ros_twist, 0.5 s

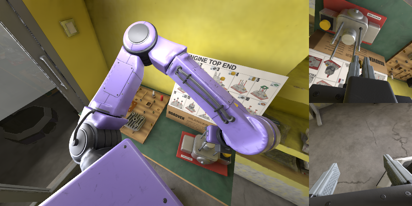R -101 -287 486, -82 0 -57, 0 100 0, 94. L 379 43 1069, 28 21 -94, -58 82 1, 10. Base. Head 48 50. Camera 102 56 1490, 43 47 -77, 74 -68 0

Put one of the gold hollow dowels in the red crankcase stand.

right_twist: {linear: {x: 0.000, y: 0.000, z: 0.000}, angular: {x: 0.00, y: 0.00, z: 0.00}}
right_gripper: {position: 0.094}
left_twist: {linear: {x: 0.002, y: -0.004, z: -0.019}, angular: {x: -0.01, y: -0.01, z: 0.00}}
left_gripper: {position: 0.000}
cmd_vel: {linear: {x: 0.000, y: 0.000}, angular: {z: 0.000}}
head: {pan: 0.00, tilt: 0.00}
